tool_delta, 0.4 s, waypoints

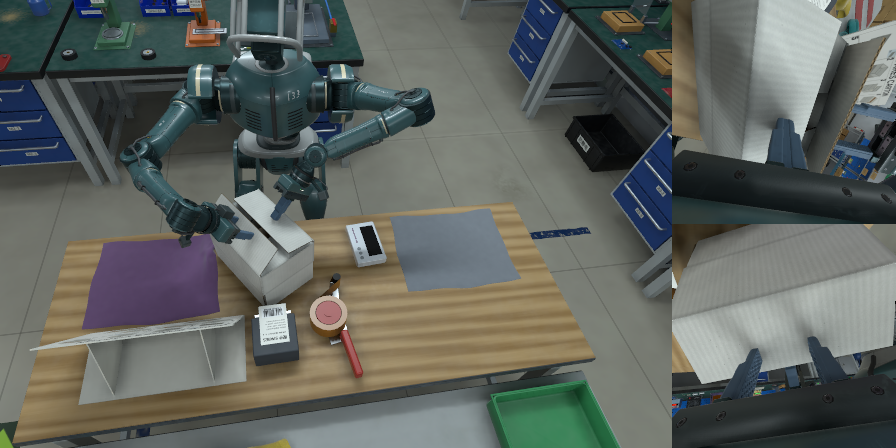R -207 919 694, 46 77 44, -68 -1 73, 59. L -122 950 765, -53 70 -48, -52 -71 -47, 0. Base. Camera 1167, 4 79 61, 100 -5 0

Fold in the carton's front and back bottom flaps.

R501499503499500500501 L500498503500499500501 B500500500
